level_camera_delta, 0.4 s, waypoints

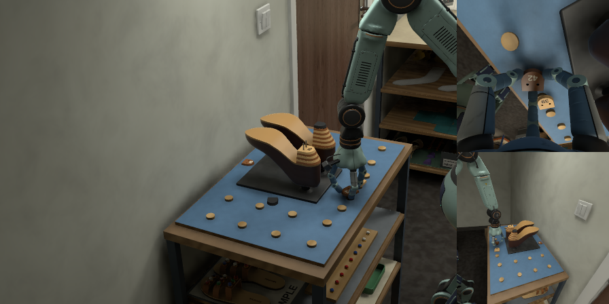R 281 964 1537, -1 100 0, -9 0 100, 37, tips 0 -27 146, 22 13 146, -23 13 146. Base. Camera 1001, -3 47 88, 100 7 0

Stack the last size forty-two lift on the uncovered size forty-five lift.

R489398504500464499485t500507498i490495496m509495496 B500500500
